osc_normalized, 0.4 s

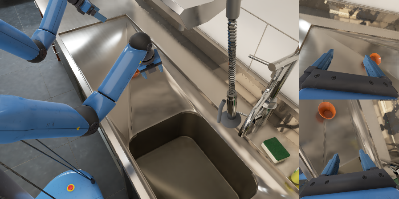R 633 45 470, 35 22 -91, 93 -23 30, 62. L 593 529 511, 67 0 -74, -2 -100 -1, 94. Camera 250 -597 1155, 32 57 -76, 87 -50 0

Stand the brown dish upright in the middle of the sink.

[-0.089, 0.598, -0.062, -0.171, -0.179, 0.643, -0.17, 0.000, 0.000, 0.000, 0.000, 0.000, 0.000, -1.00]
